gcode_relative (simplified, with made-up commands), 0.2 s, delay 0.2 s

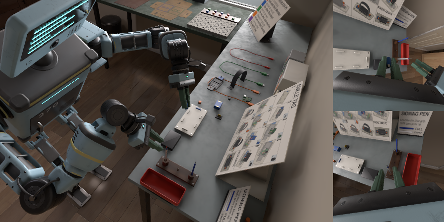R 581 48 152, 59 32 -74, 48 -88 0, 25. L 583 232 194, 50 -43 -75, -15 -90 41, 13. Camera 798 -313 806, -32 58 -75, 85 53 5

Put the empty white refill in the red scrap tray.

T1 G91 G1 X7.1 Y3.5 Z-9.3 A0.0 B0.0 C0.0 S15.0
T2 G91 G1 X0.0 Y0.0 Z0.0 A0.0 B0.0 C0.0 S8.3
